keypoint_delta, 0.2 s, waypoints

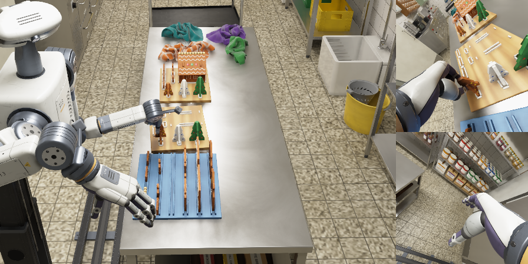R -154 760 745, 0 100 0, 100 0 1, 96, tips 15 -12 123, 21 106 124, 4 106 125, -13 107 122, -28 104 102. L -165 1255 1733, 1 100 9, 15 8 -99, 0, tips 15 -39 124, 16 -57 125, 7 -45 63, -10 -43 56, -21 -39 52. Base. Camera 2189, 0 59 81, 100 -1 0

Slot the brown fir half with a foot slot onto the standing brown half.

R500500500 L500504500501500496499499505t501490497i501511496m500500501r500500499l501500500 B500500500
